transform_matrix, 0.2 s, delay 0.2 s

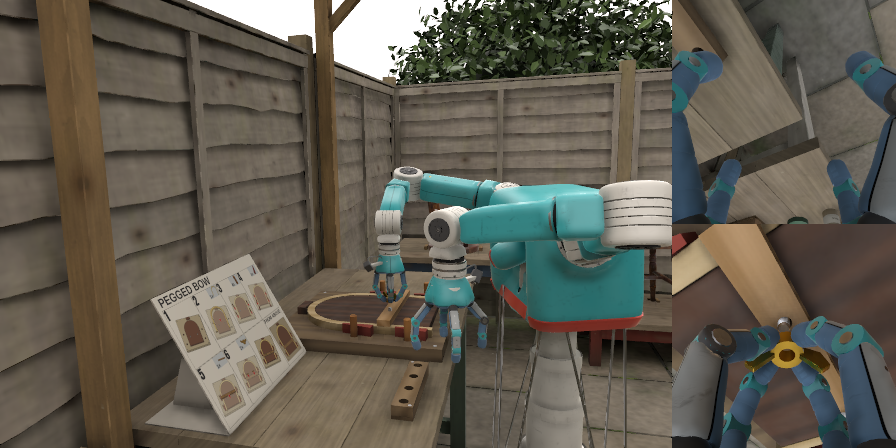R 417 -126 112, 0 0 -100, -1 -100 0, 17, tips 0 -14 122, 16 0 123, 0 17 123, -14 0 122. L 350 407 184, 0 -1 -100, -100 0 0, 102, tips 0 58 123, 57 0 123, 0 -58 123, -58 0 123. Base. Camera 522 1351 557, 3 -99 -15, -100 -2 -4
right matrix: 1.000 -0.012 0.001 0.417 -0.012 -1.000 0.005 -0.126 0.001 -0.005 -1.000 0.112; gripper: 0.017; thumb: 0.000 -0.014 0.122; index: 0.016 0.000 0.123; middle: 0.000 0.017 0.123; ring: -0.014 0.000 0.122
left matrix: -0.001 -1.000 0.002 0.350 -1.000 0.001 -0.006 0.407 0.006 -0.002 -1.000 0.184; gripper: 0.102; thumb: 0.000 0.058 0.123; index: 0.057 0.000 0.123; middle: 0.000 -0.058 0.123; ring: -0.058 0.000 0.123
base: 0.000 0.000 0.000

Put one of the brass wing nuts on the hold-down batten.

right matrix: 0.999 -0.011 0.043 0.419 -0.012 -1.000 0.007 -0.123 0.043 -0.007 -0.999 0.101; gripper: 0.002; thumb: 0.000 -0.007 0.119; index: 0.003 0.000 0.116; middle: 0.002 0.005 0.117; ring: -0.006 0.000 0.119
left matrix: -0.001 -1.000 0.002 0.349 -1.000 0.001 -0.006 0.407 0.006 -0.002 -1.000 0.184; index: 0.058 0.000 0.123
base: 0.000 0.000 -0.001
